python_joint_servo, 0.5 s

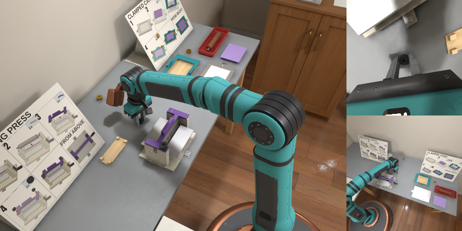R joints 15 8 106 0 66 0, 691 -165 818, 0 0 -100, 25 97 0, 26. Camera 176 519 1795, 31 -59 -75, -89 -46 -1
arm.servo_j([0.256, 0.139, 1.844, -0.003, 1.153, -0.003])
arm.gripper.move(0.026)

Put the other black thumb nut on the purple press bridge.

arm.servo_j([0.282, 0.051, 1.756, -0.001, 1.328, -0.424])
arm.gripper.move(0.000)
